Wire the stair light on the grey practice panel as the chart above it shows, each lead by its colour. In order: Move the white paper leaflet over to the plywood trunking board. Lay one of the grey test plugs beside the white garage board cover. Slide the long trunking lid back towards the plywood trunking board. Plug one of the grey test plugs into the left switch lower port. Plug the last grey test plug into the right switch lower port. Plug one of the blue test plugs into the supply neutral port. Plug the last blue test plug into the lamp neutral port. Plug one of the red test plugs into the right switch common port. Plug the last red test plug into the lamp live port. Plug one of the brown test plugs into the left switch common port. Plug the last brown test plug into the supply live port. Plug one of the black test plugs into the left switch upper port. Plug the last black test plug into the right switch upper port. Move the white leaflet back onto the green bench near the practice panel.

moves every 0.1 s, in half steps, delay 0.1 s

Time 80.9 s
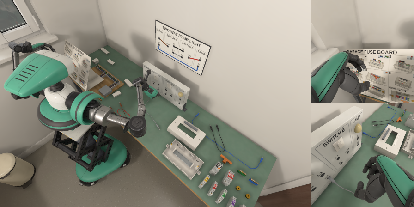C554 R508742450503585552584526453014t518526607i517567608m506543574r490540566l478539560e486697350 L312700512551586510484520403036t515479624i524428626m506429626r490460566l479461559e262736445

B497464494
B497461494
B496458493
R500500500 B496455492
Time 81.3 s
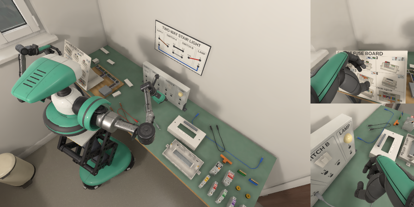C554 R522742438504585552584526451014t518526607i517567608m506543574r490540566l478539560e499697338 L328700503551586509482520404036t515479624i524428626m506429626r490460566l479461559e277736437

B496453491
B496451491
B495449491
B495446491
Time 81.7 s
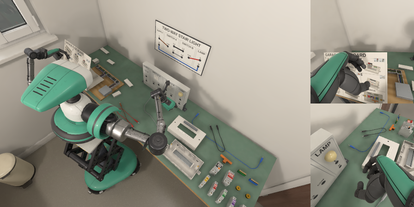C554 R540743422505585552582526449014t518526607i517567608m506543574r490540566l478539560e515697323 L348700492551586507479520404036t515479624i524428626m506429626r490460566l479461559e295736427

B495445491
B495443490
B495442490
B495441490
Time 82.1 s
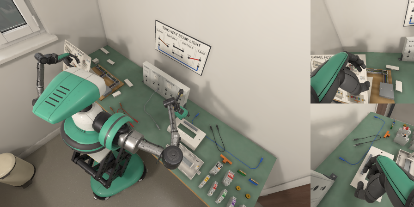C554 R557743406506585552581526447014t518526607i517567608m506543574r490540566l478539560e528697309 L367700481551586506477520405036t515479624i524428626m506429626r490460566l479461559e311736418

B494441490
B494440489
B494440489
B495439489
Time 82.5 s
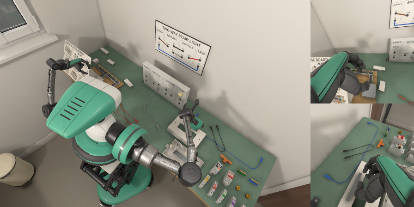C554 R581743382508585551579526444014t518526607i517567608m506543574r490540566l478539560e550697284 L394700464551586504474520406036t515479624i524428626m506429626r490460566l479461559e338736402

B495439489
B495440489
B494441490
B494441490
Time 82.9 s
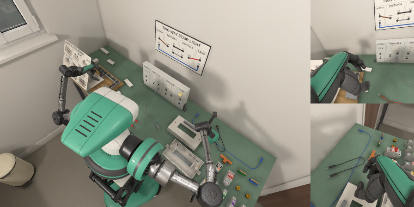C554 R602743360510585551577526442014t518526607i517567608m506543574r490540566l478539560e568697263 L418700448551586503471520407036t515479624i524428626m506429626r490460566l479461559e359736388

B495442490
B495443490
B495445490
B495447491
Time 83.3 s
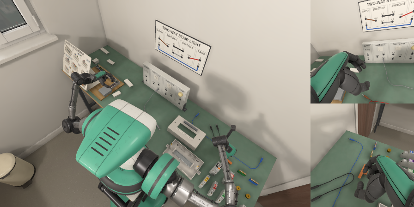C554 R621743339511585551575526440014t518526607i517567608m506543574r490540566l478539560e584697243 L439700432551586501468520408036t515479624i524428626m506429626r490460566l479461559e379736374

B496449491
B496450491
B496453492
B496455493
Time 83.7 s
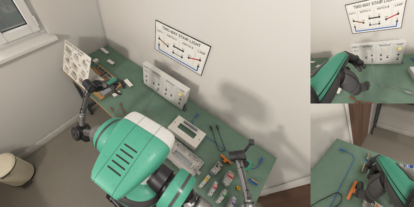C554 R637743319513585551574526438014t518526607i517567608m506543574r490540566l478539560e597697225 L458700418551586500465520408036t515479624i524428626m506429626r490460566l479461559e396736361

B496458493
B496460493
B497464493
B497467494
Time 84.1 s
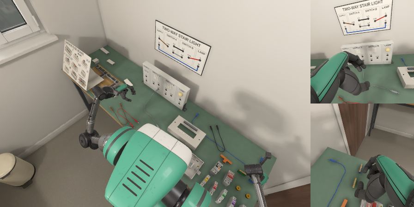C554 R650743303514585550572526436014t518526607i517567608m506543574r490540566l478539560e608697211 L473700405551586499464520409036t515479624i524428626m506429626r490460566l479461559e409736351

B497470495
B498473495
B498476496
B498480496
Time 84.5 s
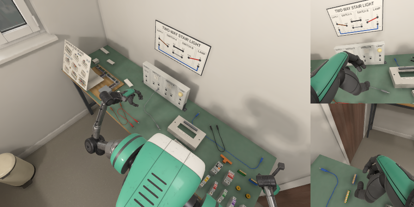C554 R659743292515585550571526435014t518526607i517567608m506543574r490540566l478539560e615697200 L483700396551586498462521410036t515479624i524428626m506429626r490460566l479461559e418736344

B499484497
B499488498
B499491499
B500494499
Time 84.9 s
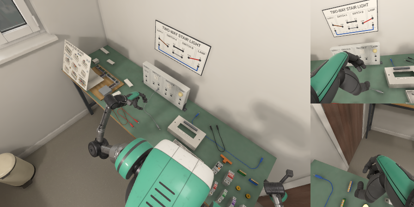C554 R663743286515585550571526435014t518526607i517567608m506543574r490540566l478539560e618697196 L489700392551586498461521410036t515479624i524428626m506429626r490460566l479461559e422736341

hold
hold
hold
hold
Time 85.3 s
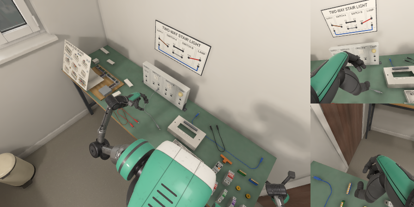C554 R665743285515585550571526434014t518526607i517567608m506543574r490540566l478539560e619697195 L490700391551586497461520410036t515479624i524428626m506429626r490460566l479461559e423736340

hold
hold
hold
hold
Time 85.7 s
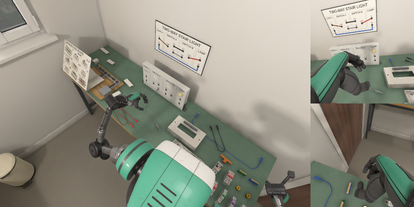C554 R664743285515585550571526434014t518526607i517567608m506543574r490540566l478539560e619697195 L490700391551586497461520410036t515479624i524428626m506429626r490460566l479461559e423736340

hold
Lt500501501i500497501m500501499
Lt500510502i498488502m499513491
Lt500522501i496477500m499522475
Lt500528498i493473497m500525461
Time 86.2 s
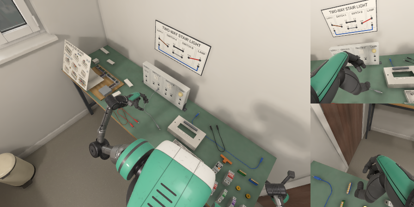C554 R664743285515585550571526434014t518526607i517567608m506543574r490540566l478539560e619697195 L490700391551586497461520410042t515485626i523419628m506438619r490460566l479461559e423736340

Lt500523497i494480496m500513463
Lm501504477
Li498497499m501501491
Lm500500496
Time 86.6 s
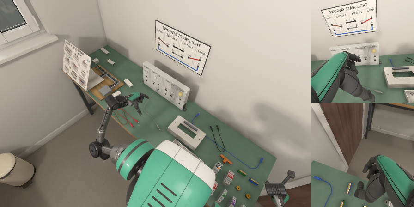C554 R664743285515585550571526434014t518526607i517567608m506543574r490540566l478539560e619697195 L490700391551586497461520410070t515511623i516395624m506456578r490460566l479461559e423736340

hold
hold
L506524507498504501500t500499500i499505501
L514552513499510502500t500494502i499512502
